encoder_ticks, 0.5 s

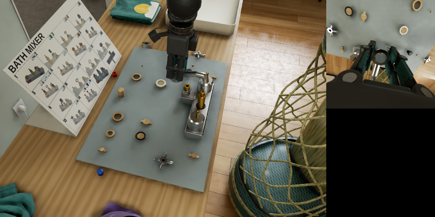R joints 119 35 42 121 -85 -53 107, 618 -143 193, 3 -2 -100, -53 -85 0, 35. Torso joints 816. Camera 845 462 797, -18 -60 -78, -96 29 0
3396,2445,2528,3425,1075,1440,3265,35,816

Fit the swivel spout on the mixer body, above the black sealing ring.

3391,2399,2538,3509,1036,1463,3401,25,816
